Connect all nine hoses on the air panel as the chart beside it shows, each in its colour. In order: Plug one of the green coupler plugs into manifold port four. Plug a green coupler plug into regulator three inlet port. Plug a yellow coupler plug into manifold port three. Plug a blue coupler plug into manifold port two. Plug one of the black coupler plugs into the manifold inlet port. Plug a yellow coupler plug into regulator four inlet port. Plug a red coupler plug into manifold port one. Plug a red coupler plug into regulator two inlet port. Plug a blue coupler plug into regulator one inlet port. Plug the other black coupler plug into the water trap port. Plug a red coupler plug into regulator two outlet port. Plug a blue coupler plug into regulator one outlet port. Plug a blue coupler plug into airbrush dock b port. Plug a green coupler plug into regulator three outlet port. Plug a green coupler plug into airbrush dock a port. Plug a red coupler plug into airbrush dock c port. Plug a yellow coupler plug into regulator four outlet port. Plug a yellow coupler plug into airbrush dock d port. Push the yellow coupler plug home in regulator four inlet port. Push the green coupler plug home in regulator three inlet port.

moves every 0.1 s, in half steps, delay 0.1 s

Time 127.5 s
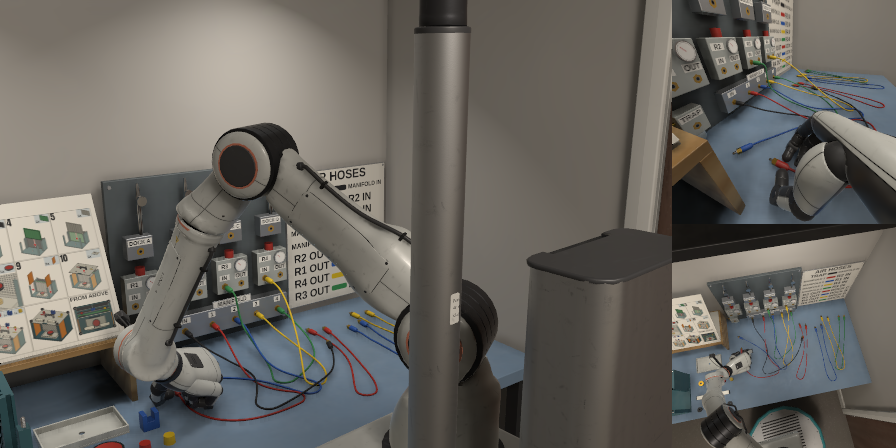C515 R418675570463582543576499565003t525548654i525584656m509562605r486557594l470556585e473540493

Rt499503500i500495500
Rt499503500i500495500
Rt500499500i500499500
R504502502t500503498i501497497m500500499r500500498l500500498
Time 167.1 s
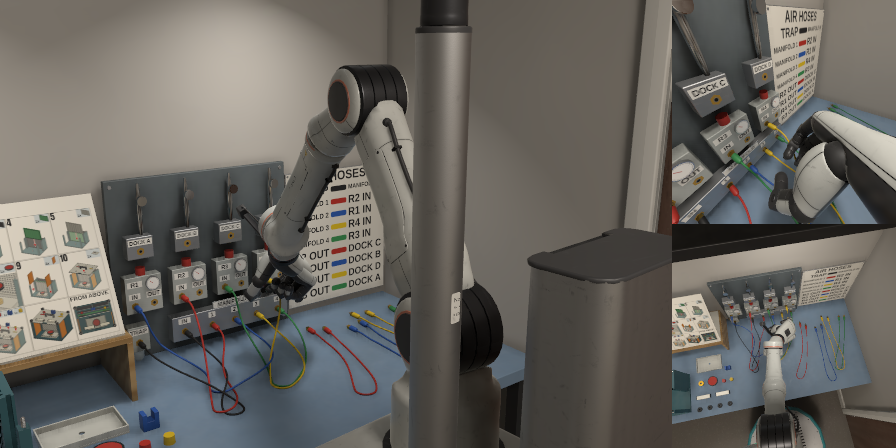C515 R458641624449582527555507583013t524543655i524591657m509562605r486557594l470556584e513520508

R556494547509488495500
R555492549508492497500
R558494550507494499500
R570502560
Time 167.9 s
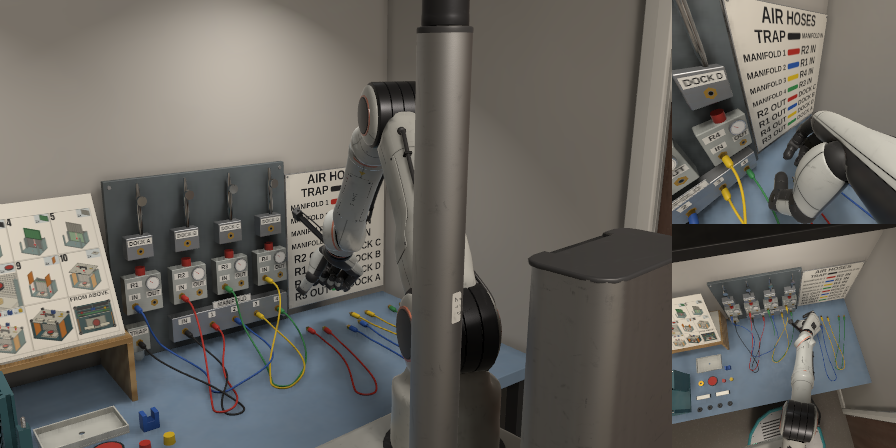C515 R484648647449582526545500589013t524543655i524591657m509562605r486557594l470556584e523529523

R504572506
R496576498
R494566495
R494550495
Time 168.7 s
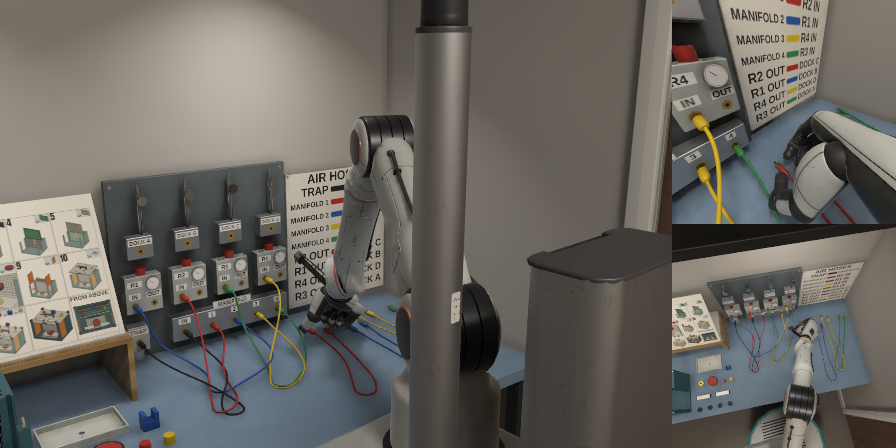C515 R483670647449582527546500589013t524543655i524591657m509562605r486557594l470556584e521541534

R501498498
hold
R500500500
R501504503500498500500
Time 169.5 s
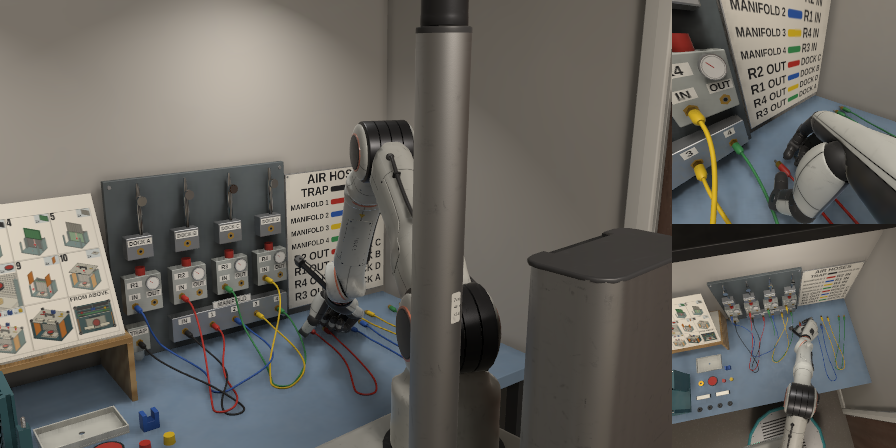C515 R483674648449582526545500589013t524543655i524591657m509562605r486557594l470556584e520544535

R501516498
hold
R501504498m499500501
R499504497
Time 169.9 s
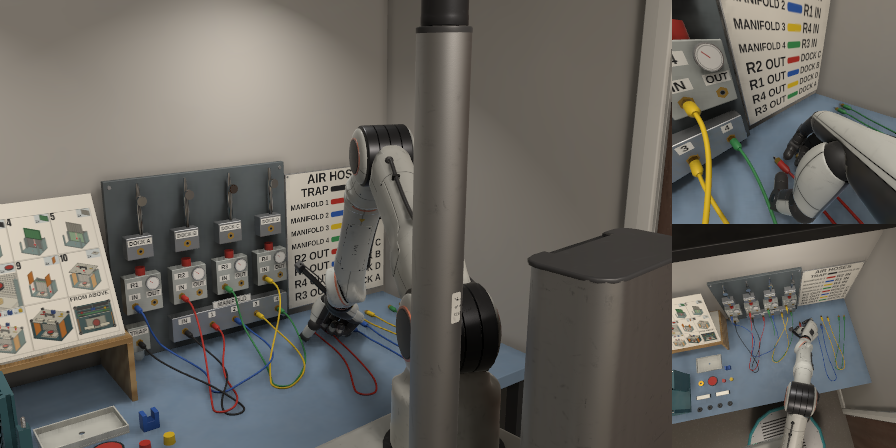C515 R483675648449582527545499589012t524543655i524591657m509562604r486557594l470556584e520545536

Rm499500502
Rr500501500
Rm500500502
Rt500503500i501496500m500500501
Rt500505500i501495500
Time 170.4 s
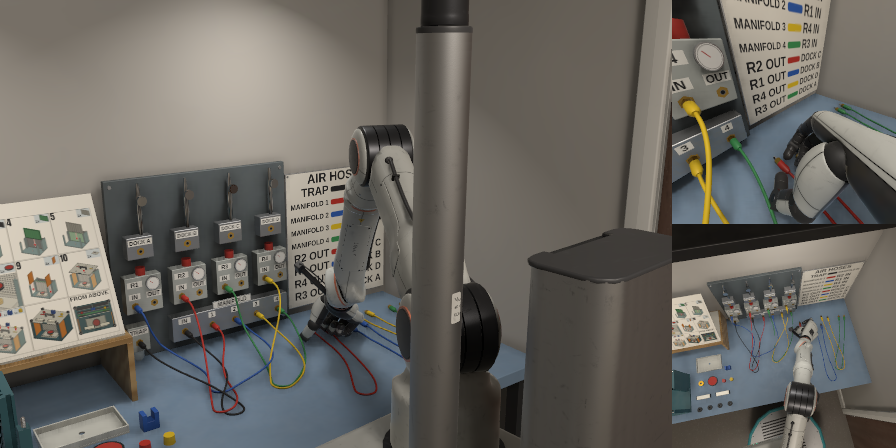C515 R483675648449582527545499589012t525543655i525591657m508561605r486557593l470556584e520545536

Ri501495500
Ri500495500
Rt500502500i500495500
Rt500502500i500495500
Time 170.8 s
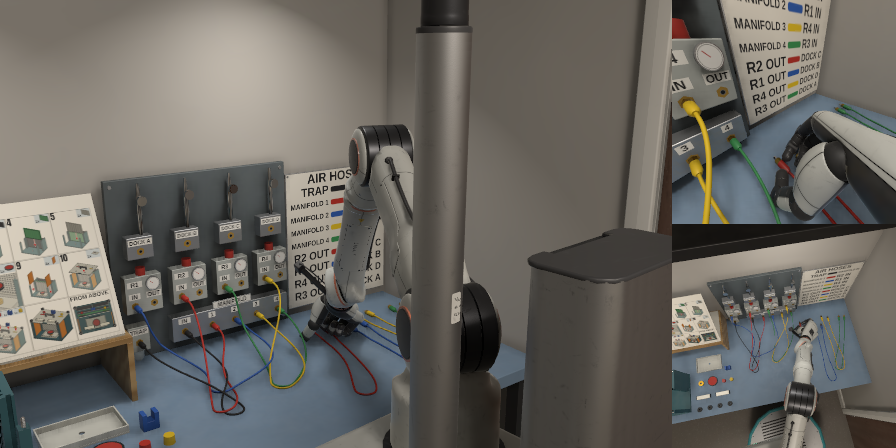C515 R483675648449582527545499589005t525547655i526585657m508561605r486557593l470556584e520545536

Rt499503500i500494500
Rt500502499i501496498m500501500
Rt500507497i501492496m500500496r500500496l501500497
Rt501512495i502488493m500500495
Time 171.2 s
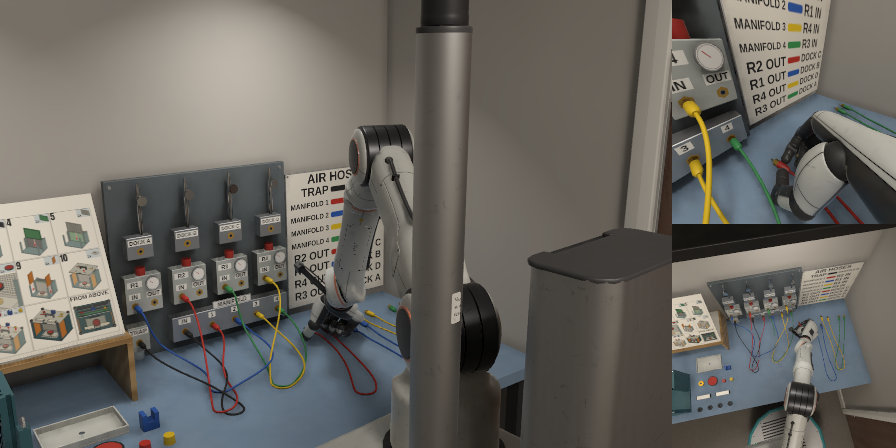C515 R483675648449582527545499589000t525550654i526581657m508562604r486557593l470556584e520545536

Rm500500495r500500496l501501496
Rt502510496i502490495m500500496r500500496l501501496
Rm500500496r500500496
Rm500500496r500501496l500501497
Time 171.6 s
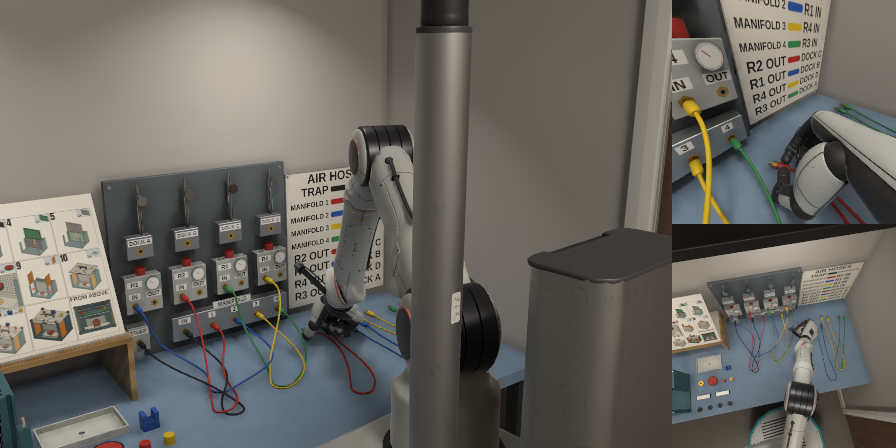C515 R483675648449582526545499589000t524552653i526579656m509562599r486557588l470557580e520545536

Rm500500496r500501496l500501497
R501496498m500500496r499501496l500501497
R501490498m500500496r499501496l500501497
R502480496t501508497i501492496m500501496l500501497
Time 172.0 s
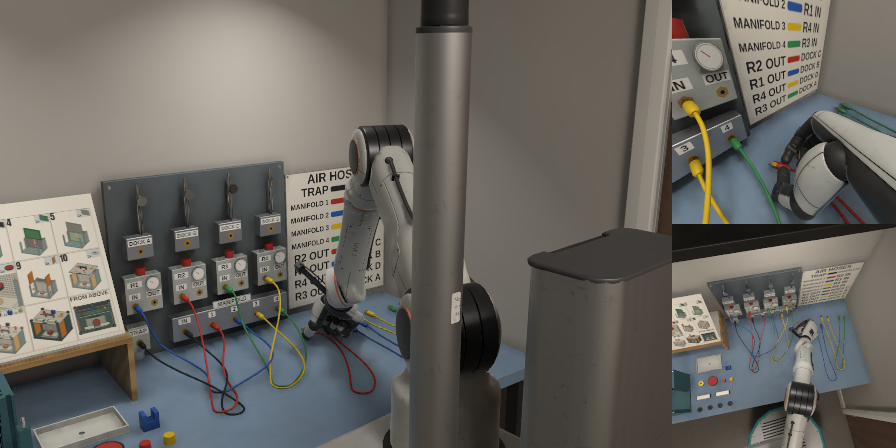C515 R483675648449582526545500589000t524552654i526579656m509562593r486558583l470558575e520545536

R502468495t501504498i501495497r500502498
R502454495t501503499i501496498m500502498r500502498l500501498
R503442493
R506430492r499502499
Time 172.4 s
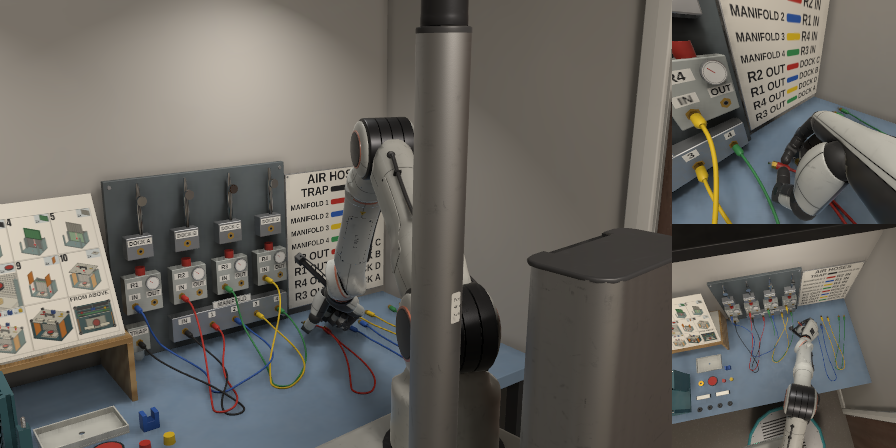C515 R484668648449582527546500589000t524552654i526579656m509564589r486560580l469560572e521539532

R508420488500498500500t501505498i501494497
R504416486t501507497i501493497
R496434480498502499500t501508496i501492496l500500501
R486448478498506499500t501509496i501491495
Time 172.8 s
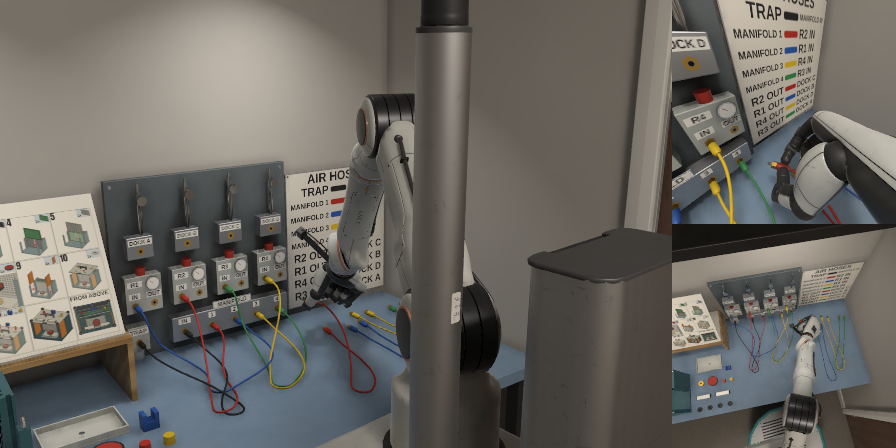C515 R485651645449582527546499589000t524552654i526579656m509564589r485561579l469560572e523529523

R480458476497506501500t501511495i502490494
R481462478497504501500
R479470478497506501500t502512495i502488494
R473482477497508501500
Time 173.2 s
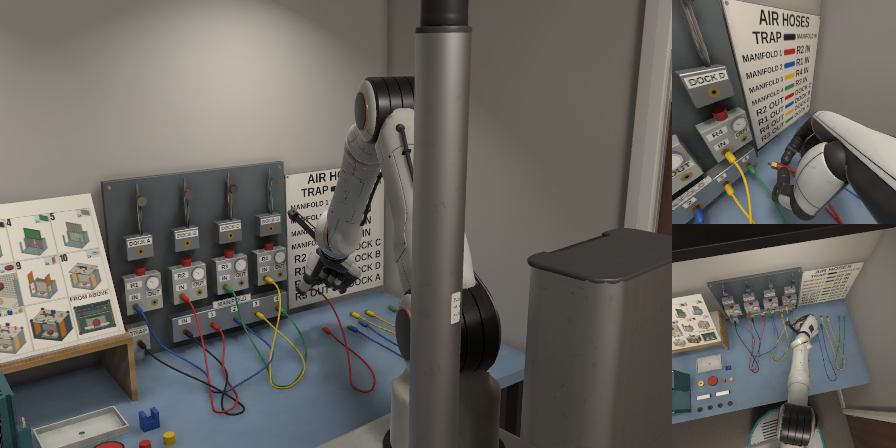C515 R481642641450582528550501586000t524552654i526579656m509564589r485562579l468560572e522523516

R469490475498510499500
R465494471496512498500
R460490467496514500500
R446490458495518502500
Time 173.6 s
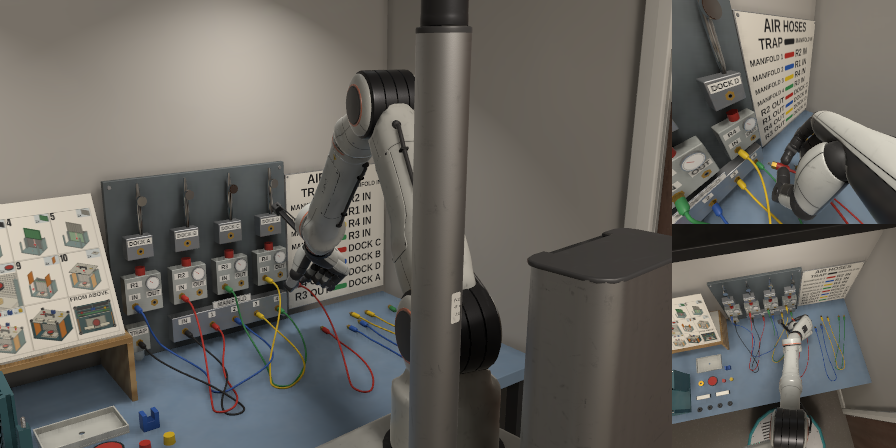C515 R474640635453583531558503581000t524552654i526578657m509564589r485562579l468560572e517521512

R428496446493526501500
R414502437491530500500
R402502434490532502500
R402498436492528503500
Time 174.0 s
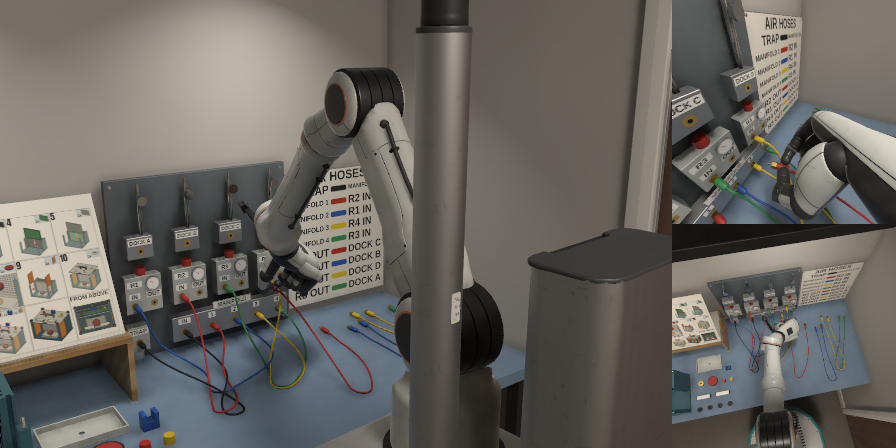C515 R458639624458583536573508567000t524552654i526578657m509564589r485562579l468560572e506522507

R407492447495518502500
R415492460496508500500
R423498476
R434508495
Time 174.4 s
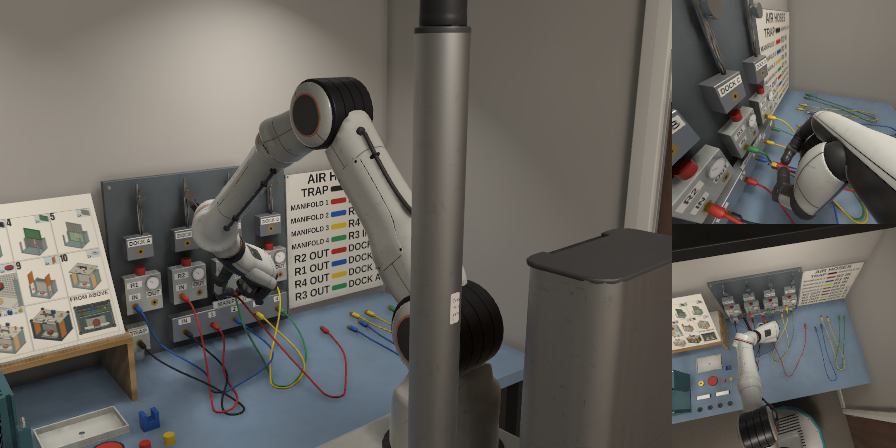C515 R438638614462584538581510558000t524552654i526578657m509564589r485562579l468560572e496526505

R451514511
R468514523
R481508522
R488500517
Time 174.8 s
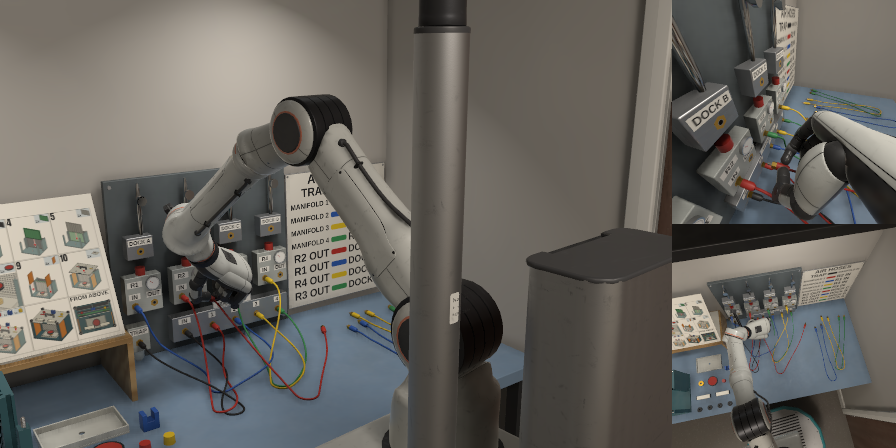C515 R428642617462585538581510558000t524552654i526578657m509564589r485562579l468560572e491533509

R496498509
Rt502508496i502492495l501500500
Rt501505498i501495497
hold
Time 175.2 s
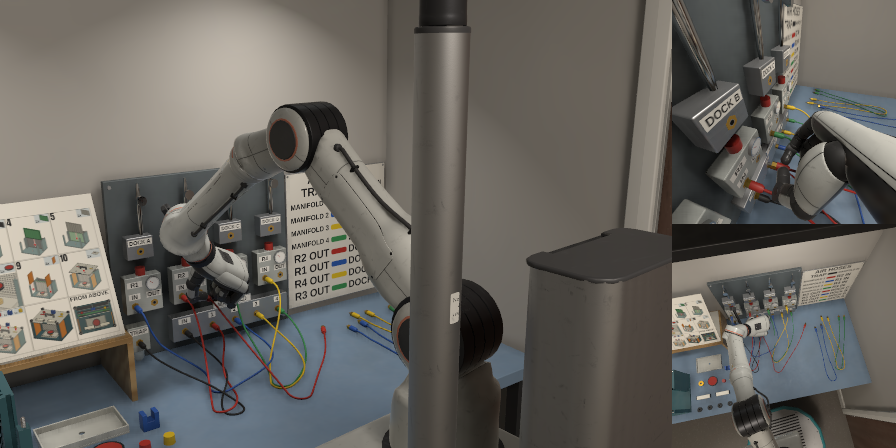C515 R426642619462585538581511558000t524552654i526578657m509564589r485562579l468560572e490534510

hold
hold
hold
hold
R498498505500502500500
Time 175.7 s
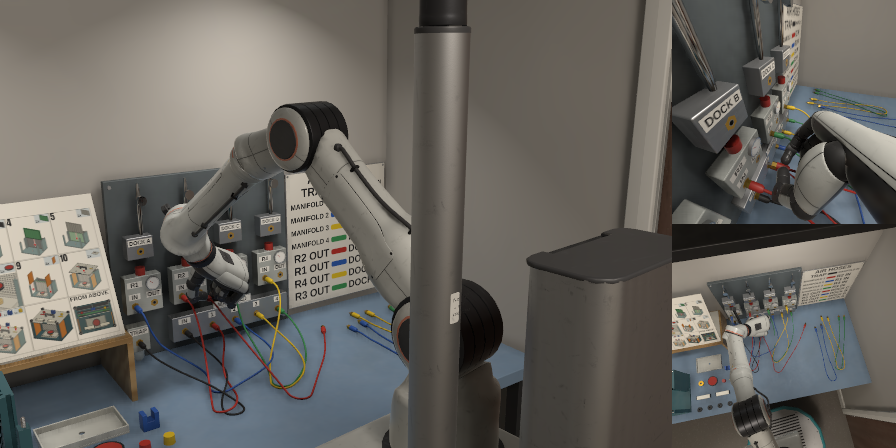C515 R426642619462584538581511558000t524552654i526579657m509564589r485562579l468560572e490534510

R493500515498504499500
R493502516
R495500515498502499500t501506497i501494497
R496498509498504499500t501505498
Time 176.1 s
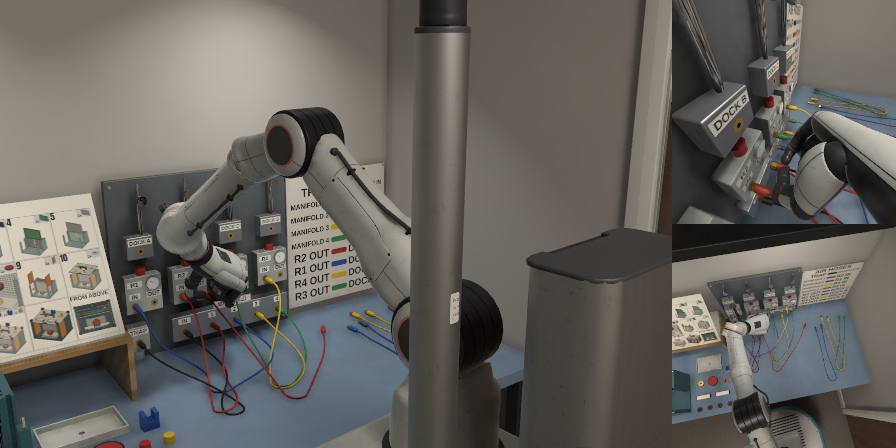C515 R425643622463585537582511556000t524552654i526579657m509564589r485562579l468560572e488537512

R495498506498504499500i501495497
R495496506
R498498505
R500498504500500500500
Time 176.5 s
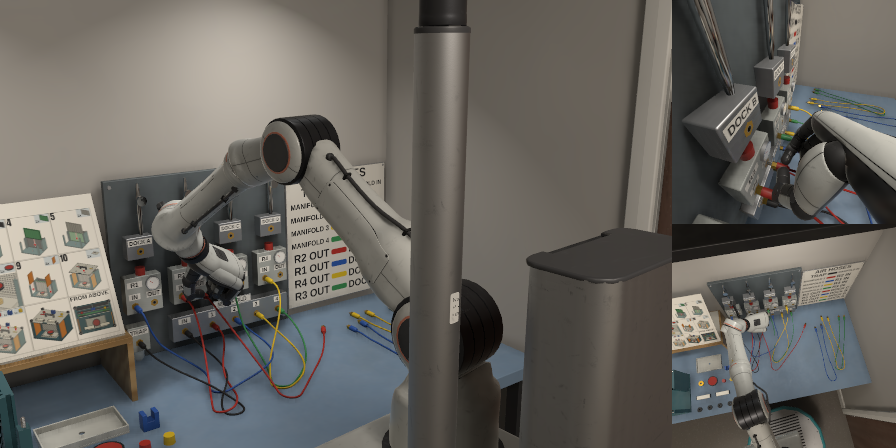C515 R424642624465586537583511554000t524552654i526579657m509564589r485562579l468560572e487539513

R498496505
Rt502506497i501494497
Rt502507497i501493497
Rt502508496i501492496
